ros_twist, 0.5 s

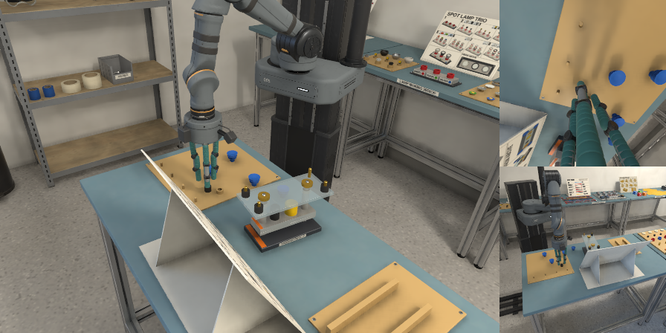R 477 -14 45, 0 1 -100, -69 -72 0, 35. Base. Camera 1168 622 678, -69 -48 -54, -58 81 2

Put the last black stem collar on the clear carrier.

twist: {linear: {x: -0.002, y: 0.002, z: -0.014}, angular: {x: 0.00, y: 0.00, z: 0.00}}
gripper: {position: 0.035}
cmd_vel: {linear: {x: 0.000, y: 0.000}, angular: {z: 0.000}}
